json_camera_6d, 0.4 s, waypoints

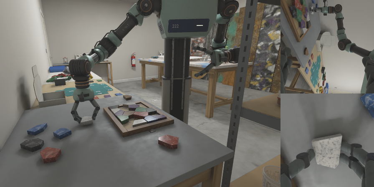R -249 114 742, 3 96 27, -96 10 -26, 42, tips 0 -30 145, 12 31 146, -12 29 146. L 310 -174 877, -98 18 1, -18 -96 -23, 126, tips 0 75 145, 12 -74 147, -12 -74 147. Base. Camera 328, -3 -96 -27
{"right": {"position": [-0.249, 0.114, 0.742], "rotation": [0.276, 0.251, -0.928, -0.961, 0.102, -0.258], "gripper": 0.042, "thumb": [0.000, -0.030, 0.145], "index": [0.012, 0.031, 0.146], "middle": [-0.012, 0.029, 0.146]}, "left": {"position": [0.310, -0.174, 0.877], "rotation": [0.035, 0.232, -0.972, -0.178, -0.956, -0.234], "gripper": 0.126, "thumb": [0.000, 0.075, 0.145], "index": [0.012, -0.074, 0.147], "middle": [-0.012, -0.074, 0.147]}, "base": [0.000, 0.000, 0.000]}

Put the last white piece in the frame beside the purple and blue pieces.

{"right": {"position": [-0.210, 0.077, 0.735], "rotation": [0.505, 0.218, -0.835, -0.862, 0.162, -0.480], "gripper": 0.028, "thumb": [0.000, -0.020, 0.143], "index": [0.012, 0.022, 0.146], "middle": [-0.012, 0.022, 0.145]}, "left": {"position": [0.310, -0.174, 0.877], "rotation": [0.035, 0.230, -0.972, -0.177, -0.956, -0.233], "gripper": 0.126, "thumb": [0.000, 0.075, 0.145], "index": [0.012, -0.074, 0.147], "middle": [-0.012, -0.074, 0.147]}, "base": [0.000, 0.000, 0.000]}
